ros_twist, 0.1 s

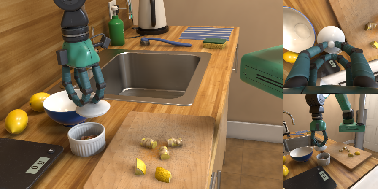R 250 576 121, 1 0 -100, -95 -32 -1, 14, tips 18 -14 146, 18 16 146, -18 7 143, -18 -4 143. Camera -474 777 459, 82 -40 -41, -46 -88 -6

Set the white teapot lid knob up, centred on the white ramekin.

twist: {linear: {x: -0.063, y: 0.078, z: -0.070}, angular: {x: 0.00, y: 0.00, z: 0.00}}
gripper: {position: 0.000}
thumb: {thumb_x: 0.000, thumb_y: 0.000, thumb_z: 0.000}
index: {index_x: 0.000, index_y: 0.000, index_z: 0.000}
middle: {middle_x: 0.000, middle_y: 0.000, middle_z: 0.000}
ring: {ring_x: 0.000, ring_y: 0.000, ring_z: 0.000}
